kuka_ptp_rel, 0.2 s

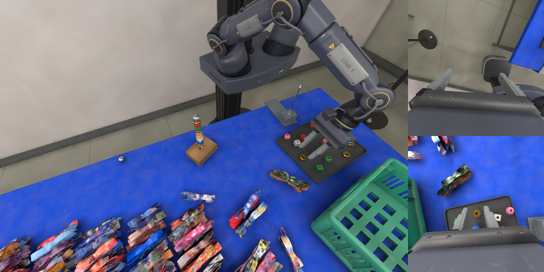R joints -14 60 -7 68 -43 75 -48, 570 -213 58, -9 -49 -87, -98 19 0, 36. L joints 11 7 -3 79 -19 89 -14, 406 400 323, 0 0 -100, 0 -100 0, 110. Torso joints 537. Base. Camera 698 -641 607, -54 25 -80, 51 86 -8

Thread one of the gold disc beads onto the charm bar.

R: PTP_REL {A1 0.19, A2 0.97, A3 -0.09, A4 -0.06, A5 -0.11, A6 -0.81, A7 0.51}
